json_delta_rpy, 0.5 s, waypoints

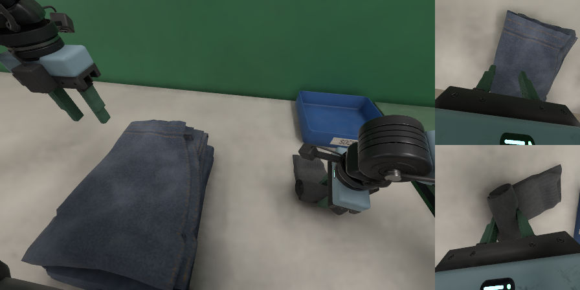R 475 -197 845, 23 -3 -97, 96 -14 23, 38. L 462 314 1019, 8 -2 -100, 3 -100 2, 50. Base. Head 10 45. Camera 221 14 1224, 70 12 -71, 17 -98 0

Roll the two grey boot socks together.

{"right": {"position": {"x": 0.3, "y": -0.2, "z": -1.2}, "rotation": {"roll": 0.2, "pitch": -0.1, "yaw": -0.1}, "grip": 0.27}, "left": {"position": {"x": 0.0, "y": -0.7, "z": 0.2}}, "base": {"forward": 0.2, "left": 0.0, "turn_left": 0.0}, "head": {"pan": -1.0, "tilt": 0.7}}
